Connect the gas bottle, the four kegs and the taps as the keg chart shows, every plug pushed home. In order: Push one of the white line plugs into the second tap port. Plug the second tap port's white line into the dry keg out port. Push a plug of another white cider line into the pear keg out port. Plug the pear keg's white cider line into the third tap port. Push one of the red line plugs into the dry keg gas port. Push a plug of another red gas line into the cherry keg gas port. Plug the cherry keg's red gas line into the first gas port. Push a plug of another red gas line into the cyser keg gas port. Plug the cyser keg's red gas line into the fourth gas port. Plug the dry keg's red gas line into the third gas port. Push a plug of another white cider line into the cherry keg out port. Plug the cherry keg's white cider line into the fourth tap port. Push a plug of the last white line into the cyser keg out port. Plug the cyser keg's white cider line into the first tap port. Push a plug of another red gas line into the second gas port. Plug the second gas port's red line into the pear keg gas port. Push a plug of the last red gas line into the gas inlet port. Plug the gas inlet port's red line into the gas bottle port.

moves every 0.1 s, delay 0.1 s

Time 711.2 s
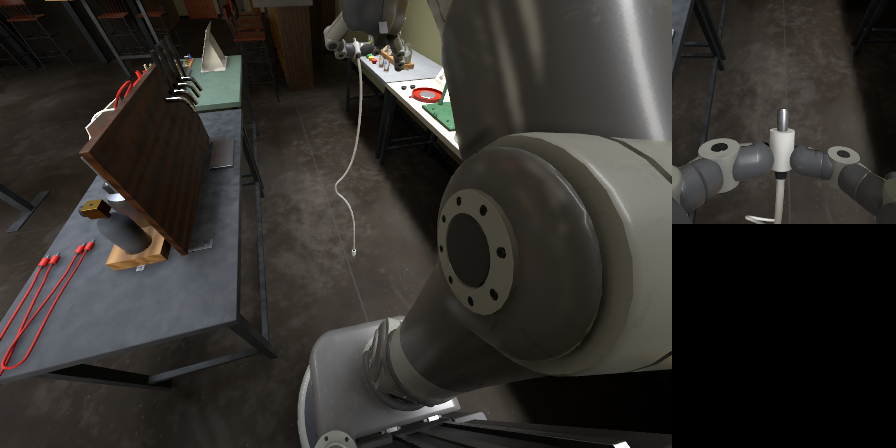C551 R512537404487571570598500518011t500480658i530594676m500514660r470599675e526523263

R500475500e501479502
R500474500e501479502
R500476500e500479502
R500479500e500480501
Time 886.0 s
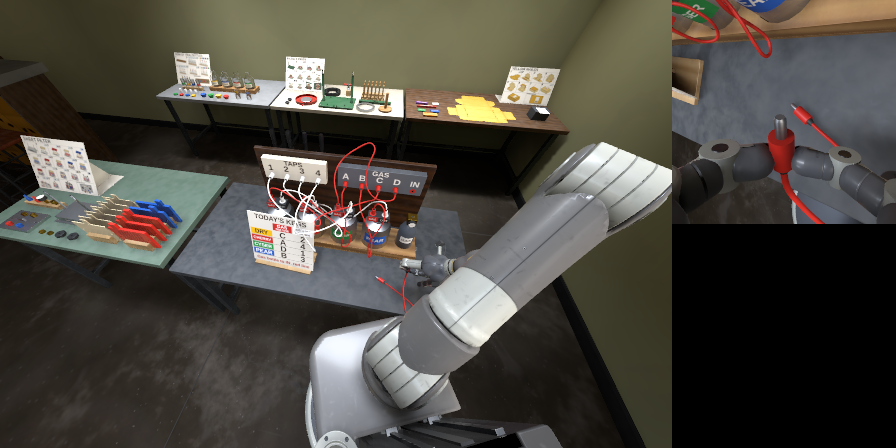C551 R569699355444572541575565488011t500481657i530594676m500515659r470595676e590555306

R505487516498518520500
R505487516498517521500
R505486517498516521500
R506486518499515522500
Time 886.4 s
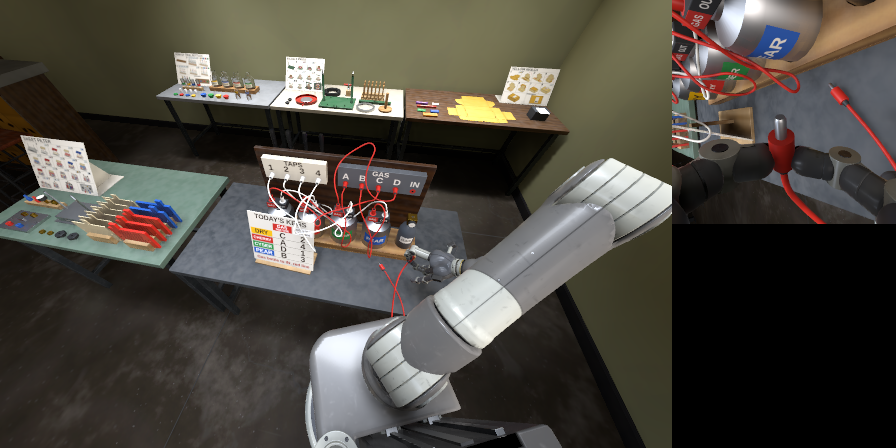C551 R572693362437557553549582471011t500481657i530594676m500515659r470595676e595559305

R505486519499514523500
R506485519498513523500
R506484521498511524500
R506485521498510525500
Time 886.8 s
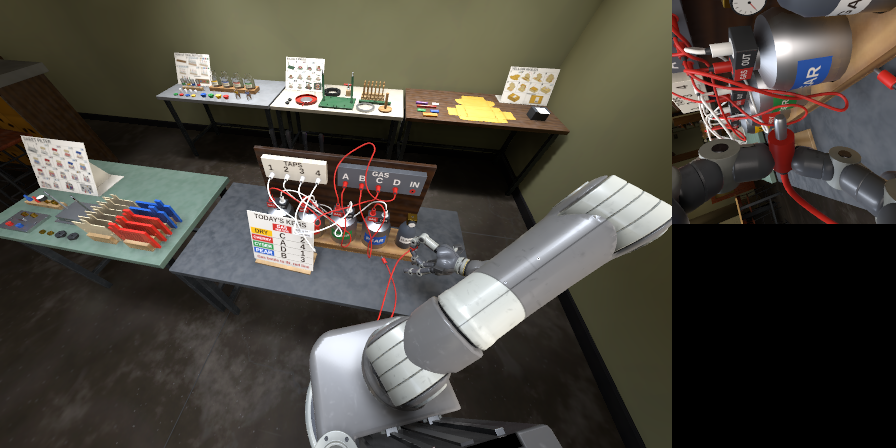C551 R574686371433536565512591461011t500481657i530594676m500515659r470595676e601566304

R506485521497508525500
R506485522497506525500
R506485523496504526500
R506485523495503526500
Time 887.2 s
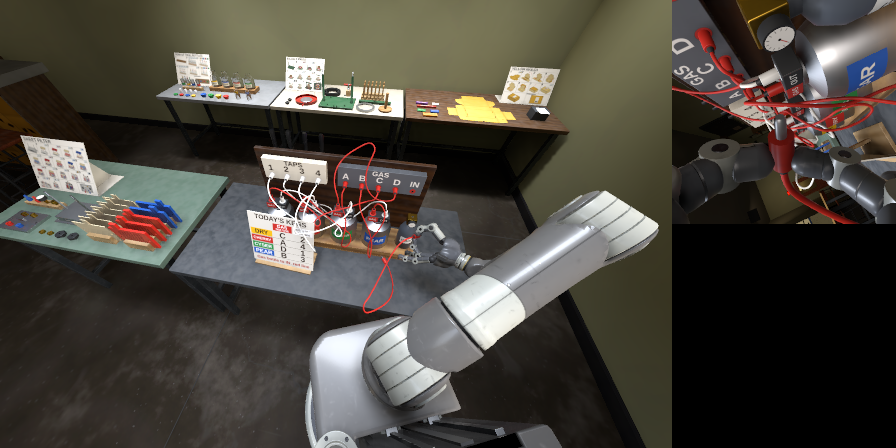C551 R577678382431510571468584457011t500481657i530594676m500515659r470595676e608577306

R506486523495501526500e509524506
R505487522494500526500e508525507
R506488521493498525500e505523509
R505488521493497525500
